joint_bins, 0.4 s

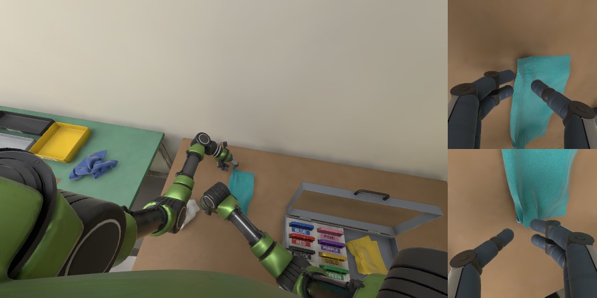R joints -54 -2 97 12 -78 145, 294 68 905, -2 -34 -94, -3 -94 34, 22, tips 0 -20 146, 12 19 147, -12 19 147. L joints -2 12 72 60 -87 85, 526 63 906, -2 -34 -94, -3 -94 34, 22, tips 0 20 146, 12 -19 147, -12 -19 147. Torso joints 784. Base. Camera 101 14 1775, 52 10 -85, 19 -98 0

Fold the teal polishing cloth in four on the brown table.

129 126 122 129 135 125 44 128 128 128 128 128 128 128 128 128 126 130 117 129 134 121 45 128 128 128 128 128 128 128 128 128 128 128 128 128
